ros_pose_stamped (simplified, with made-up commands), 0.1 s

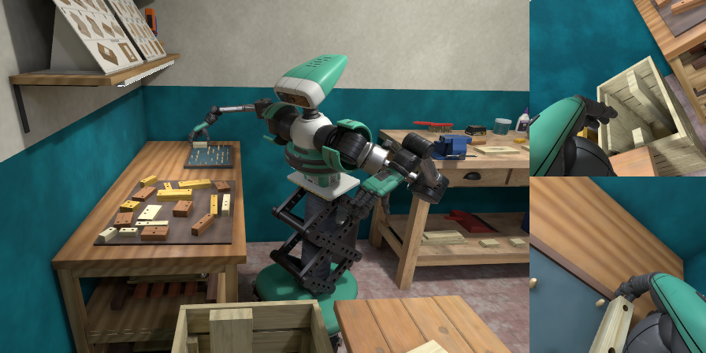R 195 -830 41, 0 0 -100, 87 -50 0, 89, tips 15 -5 124, 24 99 125, 6 99 126, -10 43 58, -22 41 53. L 294 494 200, 1 0 -100, -95 31 -2, 96, tips 15 12 123, 21 -106 124, 4 -106 125, -13 -107 122, -28 -104 102. Base. Camera 1024 1011 649, -54 -75 -38, -82 57 3
right_pose: {position: {x: 0.1946, y: -0.8298, z: 0.0406}, orientation: {x: -0.866, y: -0.501, z: 0.001, w: 0.002}}
right_gripper: {position: 0.0890}
right_thumb: {thumb_x: 0.0149, thumb_y: -0.0047, thumb_z: 0.1241}
right_index: {index_x: 0.0240, index_y: 0.0994, index_z: 0.1253}
right_middle: {middle_x: 0.0061, middle_y: 0.0992, middle_z: 0.1255}
right_ring: {ring_x: -0.0100, ring_y: 0.0425, ring_z: 0.0578}
right_little: {little_x: -0.0219, little_y: 0.0413, little_z: 0.0526}
left_pose: {position: {x: 0.2939, y: 0.4939, z: 0.2001}, orientation: {x: -0.589, y: 0.808, z: -0.006, w: 0.005}}
left_gripper: {position: 0.0960}
left_thumb: {thumb_x: 0.0151, thumb_y: 0.0120, thumb_z: 0.1231}
left_index: {index_x: 0.0211, index_y: -0.1057, index_z: 0.1242}
left_middle: {middle_x: 0.0040, middle_y: -0.1062, middle_z: 0.1253}
left_ring: {ring_x: -0.0125, ring_y: -0.1069, ring_z: 0.1215}
left_little: {little_x: -0.0281, little_y: -0.1044, little_z: 0.1022}
base: {forward: 0.0000, left: 0.0000, turn_left: 0.000}

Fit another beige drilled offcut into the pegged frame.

right_pose: {position: {x: 0.1944, y: -0.8299, z: 0.0403}, orientation: {x: -0.866, y: -0.501, z: 0.001, w: 0.002}}
right_gripper: {position: 0.0894}
right_thumb: {thumb_x: 0.0149, thumb_y: -0.0052, thumb_z: 0.1241}
right_index: {index_x: 0.0239, index_y: 0.0986, index_z: 0.1253}
right_middle: {middle_x: 0.0061, middle_y: 0.0993, middle_z: 0.1255}
right_ring: {ring_x: -0.0100, ring_y: 0.0407, ring_z: 0.0638}
right_little: {little_x: -0.0214, little_y: 0.0397, little_z: 0.0569}
left_pose: {position: {x: 0.2940, y: 0.4940, z: 0.2000}, orientation: {x: -0.589, y: 0.808, z: -0.006, w: 0.005}}
